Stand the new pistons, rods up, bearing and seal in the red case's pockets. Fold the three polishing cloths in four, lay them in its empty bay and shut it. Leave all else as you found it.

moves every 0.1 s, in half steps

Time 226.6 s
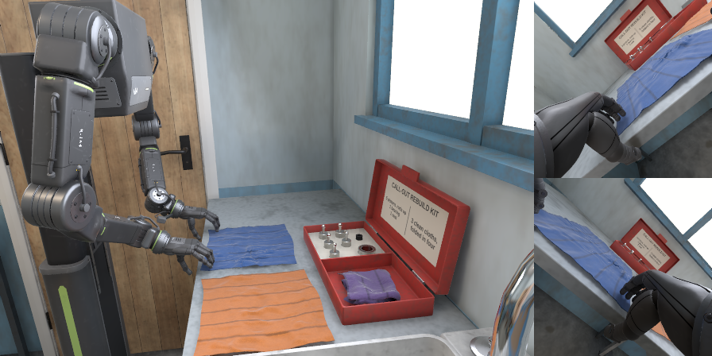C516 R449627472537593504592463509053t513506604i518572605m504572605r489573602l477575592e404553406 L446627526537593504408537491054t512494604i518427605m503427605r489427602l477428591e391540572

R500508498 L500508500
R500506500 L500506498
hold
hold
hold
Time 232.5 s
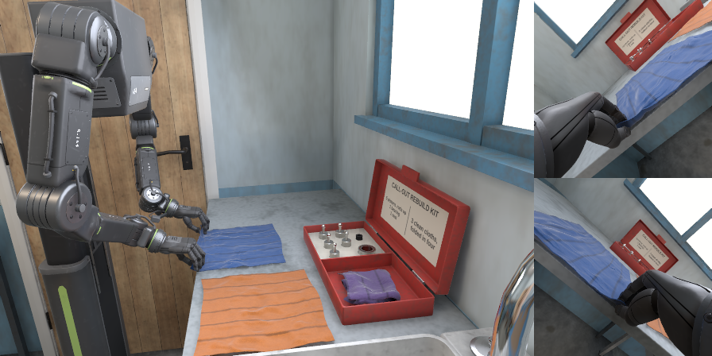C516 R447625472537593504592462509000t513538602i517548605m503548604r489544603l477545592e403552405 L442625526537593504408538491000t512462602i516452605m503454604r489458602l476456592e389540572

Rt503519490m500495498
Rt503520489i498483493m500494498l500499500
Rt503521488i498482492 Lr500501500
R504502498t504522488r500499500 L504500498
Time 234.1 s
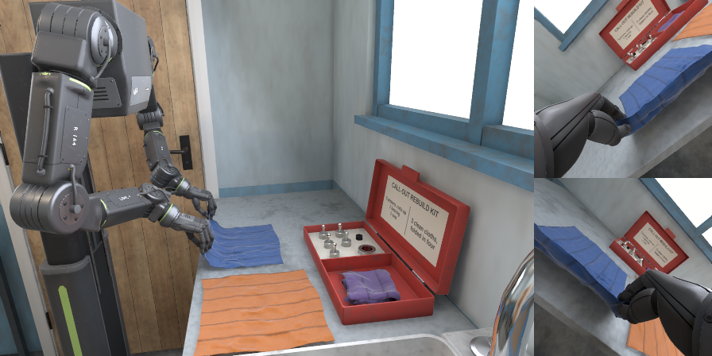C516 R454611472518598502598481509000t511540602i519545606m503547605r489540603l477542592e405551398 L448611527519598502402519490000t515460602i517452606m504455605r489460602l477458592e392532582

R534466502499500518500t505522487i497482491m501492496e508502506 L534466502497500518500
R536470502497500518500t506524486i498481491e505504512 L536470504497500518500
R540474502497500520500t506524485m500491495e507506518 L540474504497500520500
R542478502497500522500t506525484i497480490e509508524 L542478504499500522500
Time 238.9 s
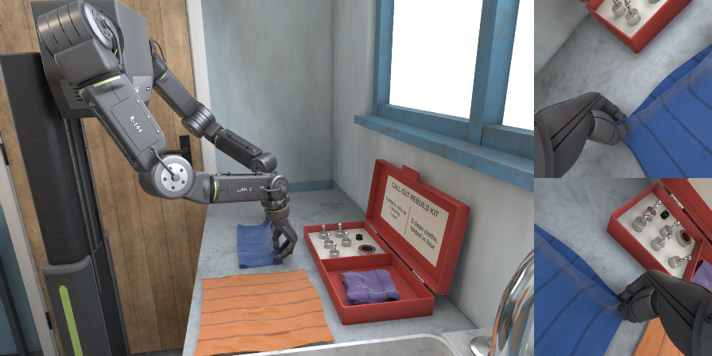C516 R503621477453588496588547509000t511542601i518545606m502547605r489539603l477541592e446549432 L497621532453588496412453492000t515459601i517452606m504455605r489460602l477459592e440537567

hold
hold
R500500496t506521487i498482491m501492496r500501500l500501500 L500498500t502479487i499520490m500506496r500499500l499499500
R502500496t504507496i499493496m501498498r500507500l498507501 L502498500t500493496i500510496m499500499r500494500l498493501
R504498496t502489502i500507500m501505500r500512500l499512500 L502498500t498511502i500498498m499493500r500486501l499489501
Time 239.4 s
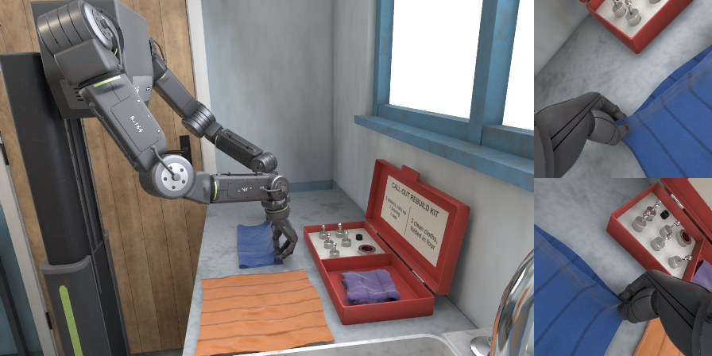C516 R503621477453588496588547509000t511542601i518546606m503547604r489543602l476545593e446549433 L498621532453588496412453492000t515459601i518451606m504453605r489456602l476455592e440537566

R506498498t502482503i500511500m501508501r500513500l500513500e514496497 L502496500t497517503i500494499m499491500r500490500l500490500
R506496498t502480504m501507501e518494493 L504496500t497519503i499494499m500492500r500493499l501493499
Rt501488502r500505500l501505499e520494493 L504496498t498511502m500496501r500496499l501494499
R504496498t500497501i499501500m500501500 L506496498t500503500i500499500r500497500
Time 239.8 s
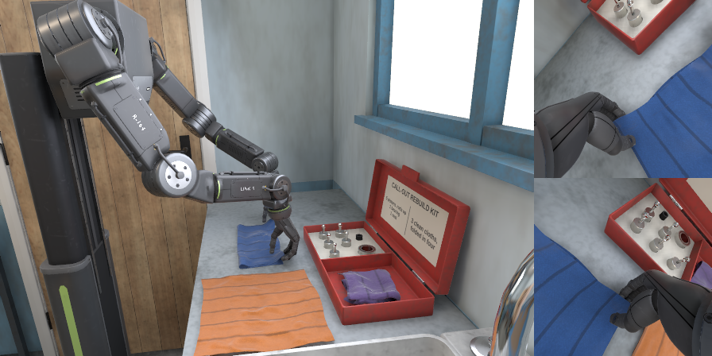C516 R505621477453588495588547509020t513523605i518556606m504555606r489554602l477556592e448549432 L499621532453588496412453491020t512477605i517445605m503445605r489446602l477444591e440537566

R504496498t500501500 L506494498
R508494500i500499500 L508492500t500499500
R510492499500500498500 L508492500500500498500
R512492501 L510492501
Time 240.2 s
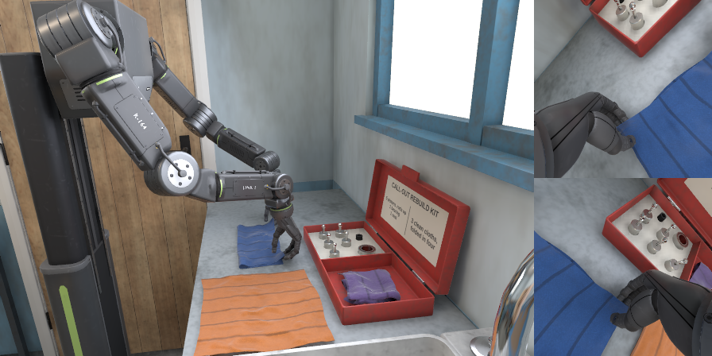C516 R506620477454589495588546509018t513524605i518555606m503555606r489555602l477557591e449548432 L500620532454588496412453491019t512476604i518445605m503445606r489445602l477443591e441536566

R512492499 L512492501500500496500
R512492499500500496500 L512492499
R512490499 L512492499
R510490499500500496500 L510490499500500496500
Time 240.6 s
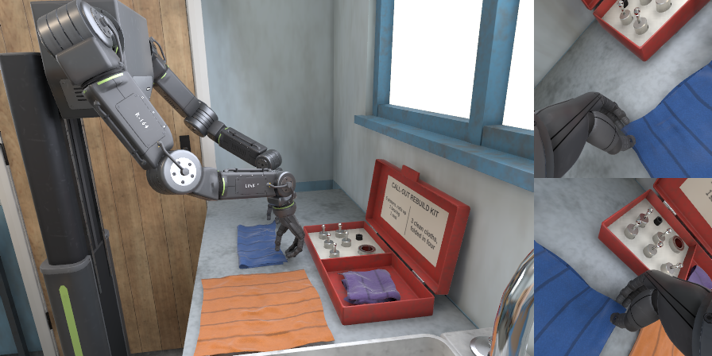C516 R509619478455589495589545508018t513524605i518555606m503555606r489555602l477557591e450547432 L503619533455589496411455492018t512476604i518445605m503445606r489445602l477443591e442536566

R510488499500500496500 L510488499
R508482500502500492500 L508482500502500492500
R504476500501500488500 L506476500501500490500
R500468498501500486500e492508470 L500468498501500486500
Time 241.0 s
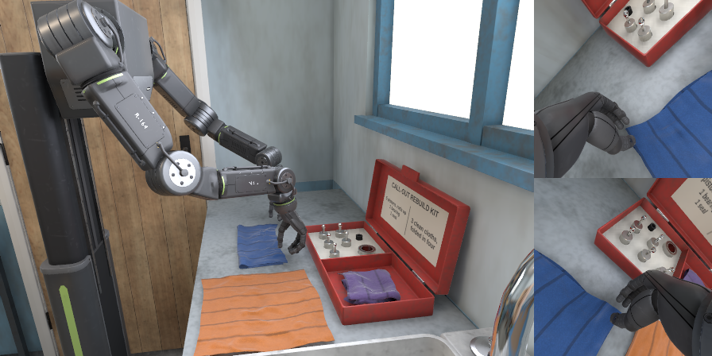C516 R510616478460591496591540509018t513524605i518555606m503555605r489555602l477557591e450548431 L505616533459591496409459491018t512476604i518445605m503445606r489445602l477443591e442535567

R498464498501500484500e496506460 L498464498503500482500
R496462498503500482500e502502454 L496462498503500482500
R496464498503500482500e504500456 L498462498501500482500
R496466498503500484500e502500466 L498464498501500484500
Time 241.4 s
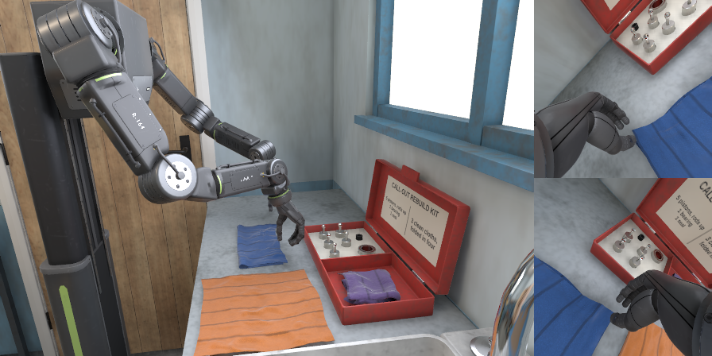C516 R510610478470595497595530509018t513524605i518555606m503555605r489555602l477557591e449549424 L505610533469595497405469491018t512476604i518445605m503445606r489445602l477443591e438534572

R498472498501500488500 L498470498501500486500
R498480500502500492500 L498480500
R498490500
L498496498500500498500
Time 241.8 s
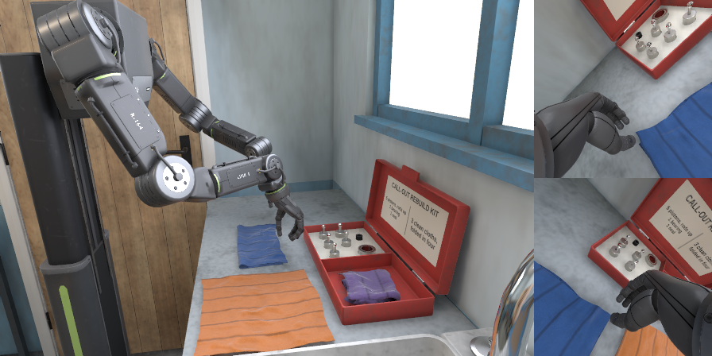C516 R510607478474597497596526509018t513524605i518555606m503555605r489555602l477557591e448549421 L505607533474596498404474491018t512476604i518445605m503445606r489445602l477443591e436534574

hold
hold
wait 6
R496498492500500498500 L494500498500504498500t500506500i500494500m500495500r500494500l500494500
R493494486500500496500 L492500498498512498500t500511500i500488500m500489500r500490500l500489500
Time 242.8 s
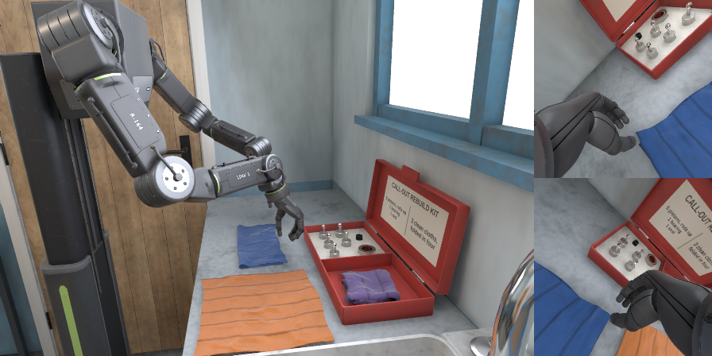C516 R510607477475597497596525509018t513524605i518555606m503555605r489555602l477557591e448549420 L505607533475597498404474492025t512479605i518442605m503442606r489442602l477440592e436534574

R489492477502500494500 L488502499498522496500t500512500i500488500m500489500r500490500
R486488471502500492500 L484502497498530494500r500492500
R482486461501500488500 L482504495496536492500l500497500
R478482453501500486500 L480504497496538492500
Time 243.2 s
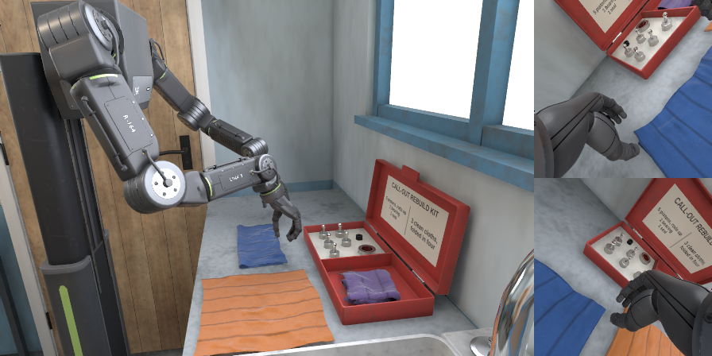C516 R508605472480598498598520509018t513524605i518555606m503555605r489555602l477557591e445550415 L502608533478597500403478510044t512489605i518432605m503433606r489432602l477431591e434532577

R475480445501500484500 L480504497496540492500
R473478439503500482500 L480504497496540492500
R473478435503500482500 L482504497494540492500
R471478435503500482500t500498500i500502500m500501500r500502500l500502500 L482504497494540492500
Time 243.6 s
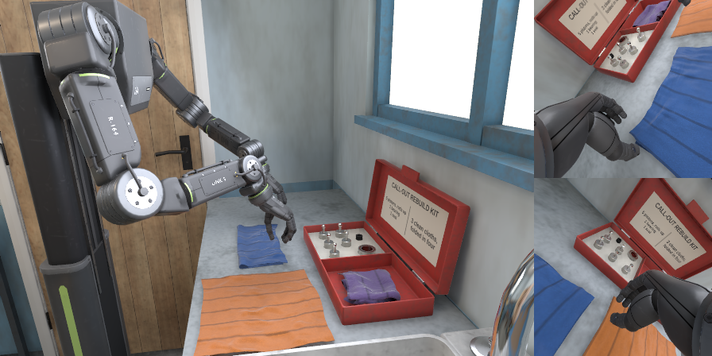C516 R504601462491600499599509509018t513524605i518555606m503555605r489555602l477557591e437550404 L500609532482598502407483533044t512489605i518432605m503433606r489432602l477431592e432530580

R467480436501500482500t500492500i500507500m500507500r500508500l500508500 L482504499495540490500
R463482438501500482500t500487500i500513500m500512500r501510500l500513500 L480504497495540490500
R461486438501500484500t500485500i500515500m500514500r501514500l501513501e452480430 L480504499496542492500
R457492440501500486500m500511500r500511500 L480504497496542492500
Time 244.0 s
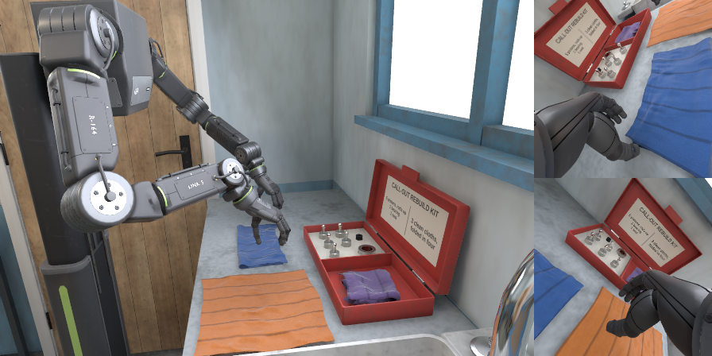C516 R499599452501600500600499509046t513510605i518569606m503569606r490568603l477572592e428548392 L497610532488599503418488555044t512489605i518432605m503433606r489432602l477431592e432527583

R453496442501500488500 L482504499496540492500e519472513
R451498444501500490500l500502499 L480506497494540492500e519474511
R451498446501500490500 L480504499494540492500e522476509
R451500446501500490500 L480504499496540492500
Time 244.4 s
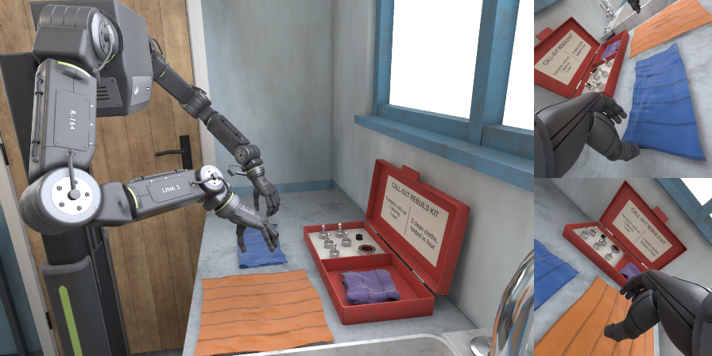C516 R491598443507600501599492509053t513507605i518572606m503573606r489573603l478572592e419543382 L494611532494600502433494574044t512489605i518432605m503433606r489432602l477431592e435522585

R449500447501500490500l499504499 L482504499496540492500
R449500445501500490500l499504499 L482506499496540492500
R449500447499500490500l499503499 L484508499496540492500
R451500446499500490500l500500499 L484510497496538492500
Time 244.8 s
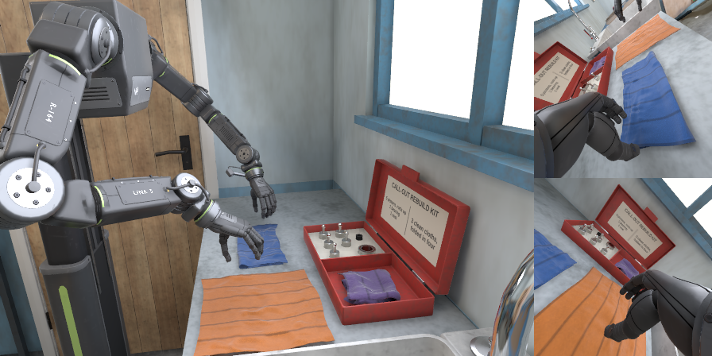C516 R483598433513599501599486509053t513506605i518572606m503573606r489573603l477575592e410537373 L491612532498600501452499587044t512489605i518432605m503433606r489432602l477431592e436521586

R453500450499500490500l500499500 L482516497496538494500
R458500454501500490500 L482522497494540496500
R464500462502500492500 L480530497494542498500
R470500470502500494500e477472479 L482532495494540498500
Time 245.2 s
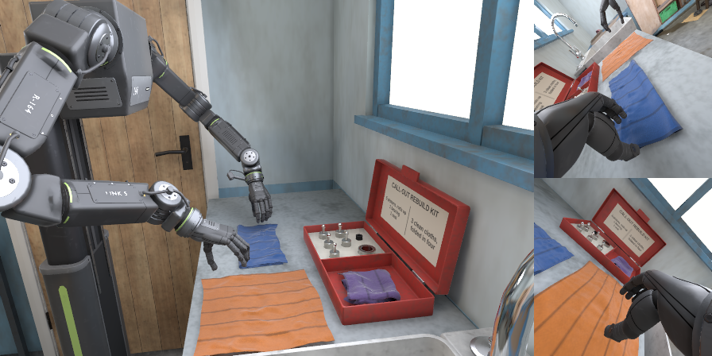C516 R476598426519598502598481509053t513506605i518572606m503573606r489573603l477574592e402530368 L488616531500600497473502596044t512489605i518432605m503433606r489432602l477431592e435525583

R477500477500500496500e485478485 L484528495494536498500
R483500483500500496500e489484491 L488524497496530498500
L490514499498520498500
R494500494 L494508500
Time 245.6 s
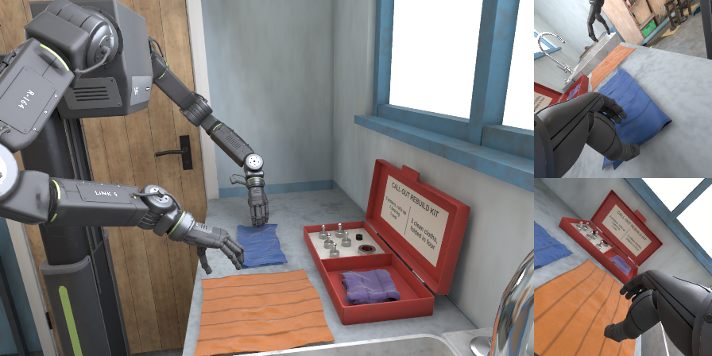C516 R474598423521598502597479509053t513506605i518572606m503573606r489573603l477574592e400527366 L487620531500600495489505599044t512489605i518432605m503433606r489432602l477431592e436529579

R496500498
hold
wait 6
R496498500
hold
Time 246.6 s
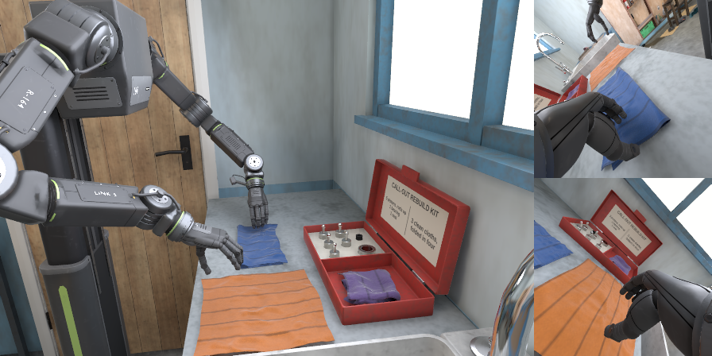C516 R473598423521598502597479509053t513506605i518572606m503573606r489573603l477574592e400527366 L486621531500600495490505599044t512489605i518432605m503433606r489432602l477431592e436529578

hold
R498500500
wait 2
L498502500
L498506500
L498510500
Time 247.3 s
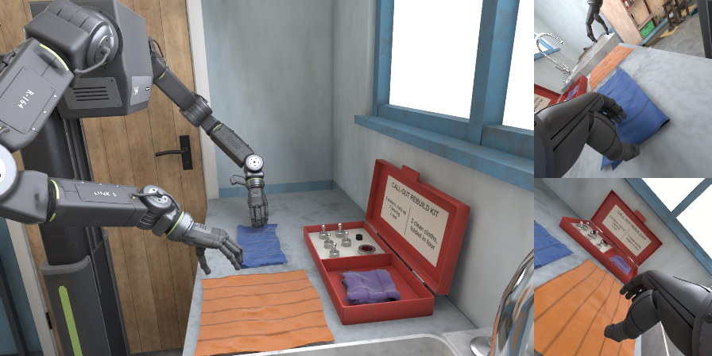C516 R473598423521598502597479509053t513506605i518572606m503573606r489573603l477574592e400527366 L486621531501600495490505599044t512489605i518432605m503433606r489432602l477431592e436529578

L498512502498502500500
L498512502
L498510502
L500510500
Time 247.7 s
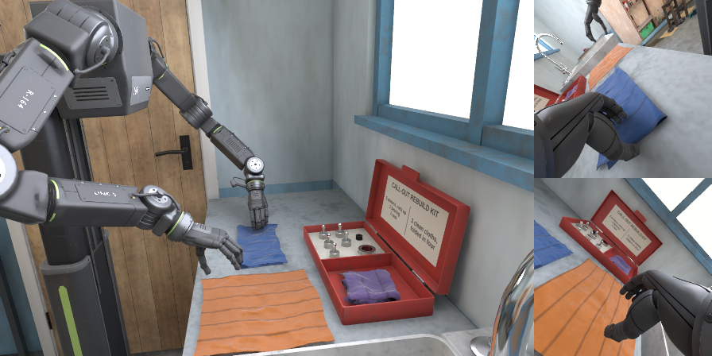C516 R473598423521598502597479509053t513506605i518572606m503573606r489573603l477574592e400527366 L486623531500600494491506599044t512489605i518432605m503433606r489432602l477431592e436531576

L500510500
hold
hold
Lt500499500
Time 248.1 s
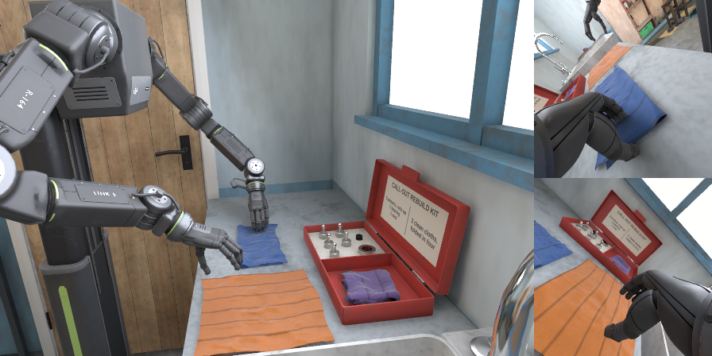C516 R473598423521598502597479509053t513506605i518572606m503573606r489573603l477574592e400527366 L487624531500600494491506599044t512489604i518432605m503433606r489432602l477431592e437532575

hold
hold
L498504498t500497500i500502500m500501499r500502500l500502500
L498504496t501489499i500505500m500503499r500505500l500504500
L498504494t501478496i500511499m500506499
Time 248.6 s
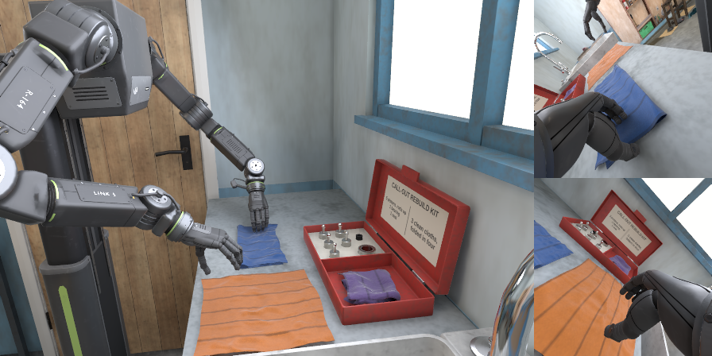C516 R473598423521598502597479509053t513506605i518572606m503573606r489573603l477574592e400527366 L487624531500600495491505599038t513486604i518436605m503435605r489435602l477433592e437531576

L498504492t502475495i500511499m500506499r500505500l500504500
L500502492t503472490i499515496m500510498r500506500l500506500
L500500492t502480492i499513496m500510498r500508500l500508500
L498500492t501490497i500510498m500508499r500508500l500508500
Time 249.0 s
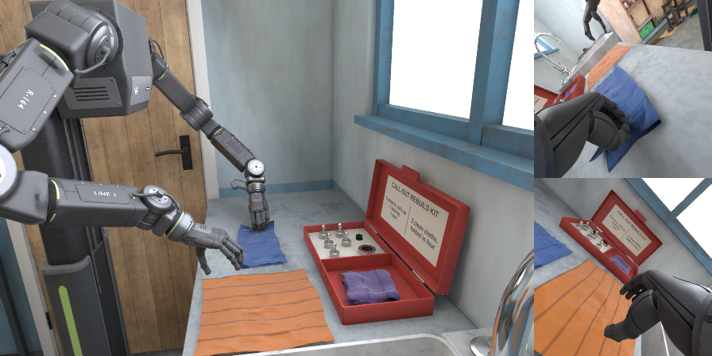C516 R473598423521598502597479509053t513506605i518572606m503573606r489573603l477574592e400527366 L487625529500600494491506599000t515460598i517448603m503446603r489443602l476441592e437532575

L498498494t500496500i500507499r500506500l500506500
L498498494t500498500i500507499m500503500r500505500l500505500
L500500494t499500501i500506499m500502501r500504500l501505500
L500500492t499501501i500505499r500504500
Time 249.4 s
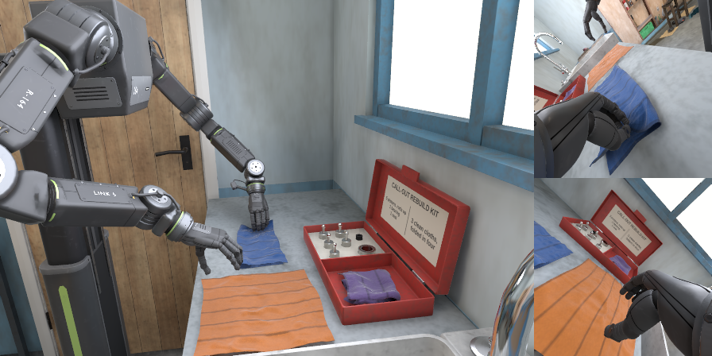C516 R473598423521598502597479509053t513506605i518572606m503573606r489573603l477574592e400527366 L487625528500600494491506599000t514461600i517449604m503449604r489449602l477448592e437532575

L500500494t499503502i500504499l500503500
Lt499505503i500502500r500503500l500502500
L498500498t499505503m500500501l500502500
Lt499505502i500499501
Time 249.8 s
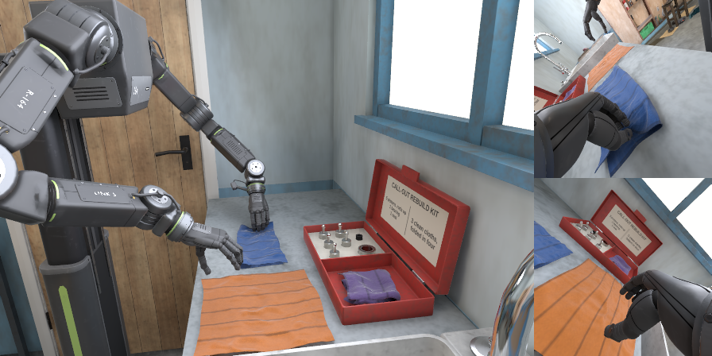C516 R473598423521598502597479509053t513506605i518572606m503573606r489573603l477574592e400527366 L487625528500600494491506599003t513466603i517451604m503450604r489453602l477451592e437532574

Li500499501r500502500l500502500
Lm500500501
Lt500503501
Lt500503501l500501500
Lt500503501r500501500
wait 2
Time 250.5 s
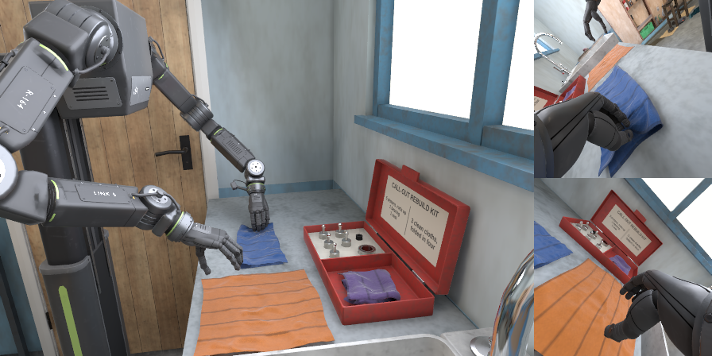C516 R473598423521598502597479509053t513506605i518572606m503573606r489573603l477574592e400527366 L487624528500600494491506599004t513468603i517451605m503451605r489455602l477453592e437532574

L498500502508500502500t500503501r500499500
L496500504514500501500t500505501i500497500m500498500r500496500l500496500
L496498506518500501500t500508501i500494500m500494500r500493500l499491500e519480511
L496498506518500501500t500505501i500497501m500496501r500493500l500494500
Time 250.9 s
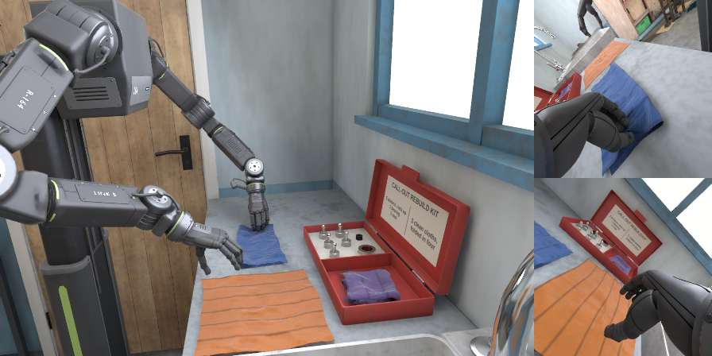C516 R473598423521598502597479509053t513506605i518572606m503573606r489573603l477574592e400527366 L487624528500600502491498600013t513473604i517448605m503448605r489450602l476447592e439531575

L498498506514500501500t500509501i500492501m500492501r500490500l501492500
L498498506510498501500t500504501i500495501m500494501r500495500l501495500
L498500508t500507500i501490500m500490500r500493500l500492500
L498500508502500500500t500501499i501495500m500495500r500499500l500498500
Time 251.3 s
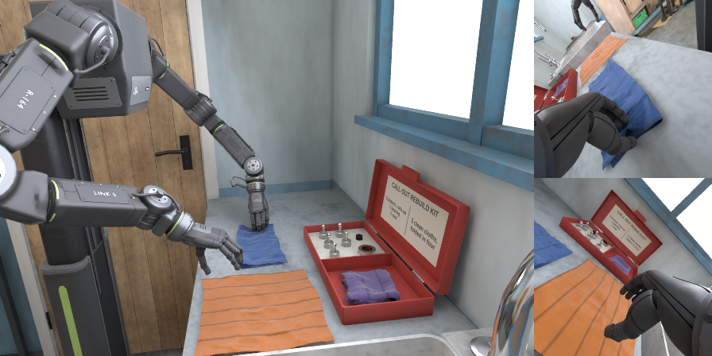C516 R473598423521598502597479509053t513506605i518572606m503573606r489573603l477574592e400527366 L487624530499600507490493599027t513480605i518441605m503440605r489441602l477439592e441528576

L498500508t500506500i500490500m501491500r500494500l500494500
L496500506t500502500i500494500m501495500r500497500l500498500
L496500506498500500500t500506500i500490500m500491500r500493500l500494500
L496502508496500498500t500503500i500493500m500494500r500497500l500497500
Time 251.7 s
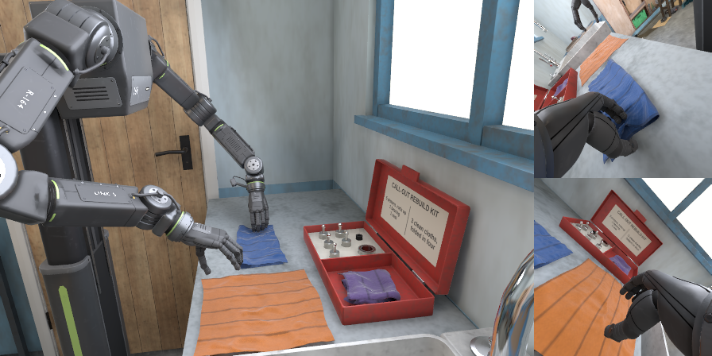C516 R473598423521598502597479509053t513506605i518572606m503573606r489573603l477574592e400527366 L486624531499600507490493599039t513484604i518433605m504432605r489436602l477434592e440528577

L498502508496500498500t500506500i500491500m500492500r500494500l500495500
L498502508494500498500r500496500l500496500
L498502506492500500500t500504500i500494500m500495500r500496500l500496500
L498504506490500499500i500497500m499498501
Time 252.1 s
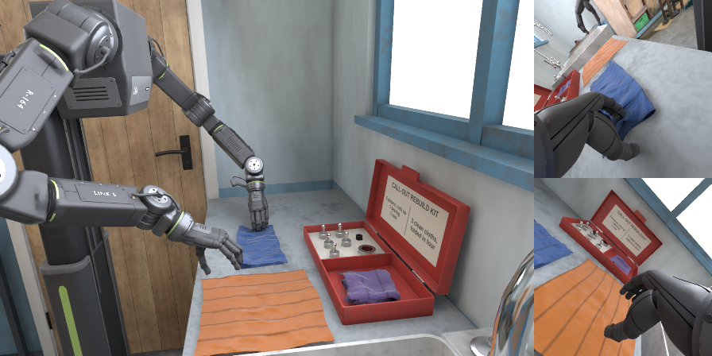C516 R473598423521598502597479509053t513506605i518572606m503573606r489573603l477574592e400527366 L486624532500600503491497600051t513489605i518426605m504426605r489431602l477429592e439529577

Li500499500
Lt500501500i500501500m499501501
Li500504500m500502500
Li500505500m500503500
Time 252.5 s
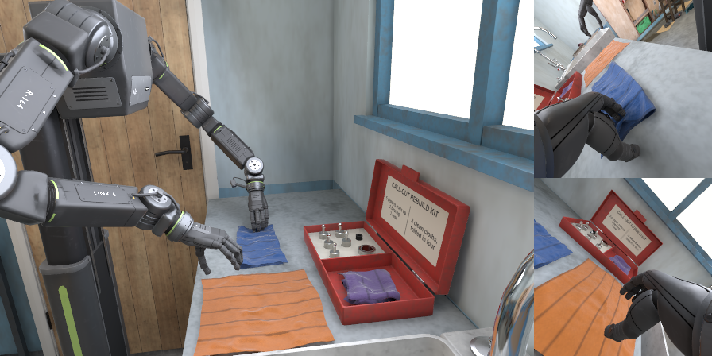C516 R473598423521598502597479509053t513506605i518572606m503573606r489573603l477574592e400527366 L486624532500600500490500600050t513490605i518428605m503427605r489430602l477429592e438530577

Lm500504500
Li500503500
Lm500503501
Lm500503501
hold
Lm500503500
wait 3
